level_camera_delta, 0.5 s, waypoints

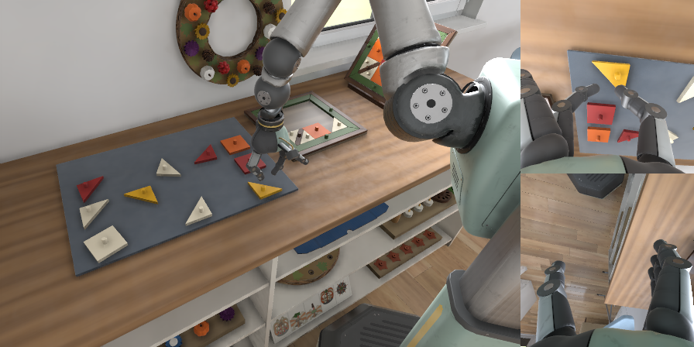R 741 399 777, 1 100 -1, -75 1 67, 126, tips 0 -75 145, 23 74 147, 0 74 147, -23 74 147. L 38 581 654, 1 100 1, -86 1 -52, 22, tips 0 21 145, 23 -102 129, 0 -19 146, -23 -102 129. Base. Camera 646, 2 67 74, 100 -3 0

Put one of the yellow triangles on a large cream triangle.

R500500500r500500500 L488505485500497500501t500500500i500500500m500500500r500501501 B500500500
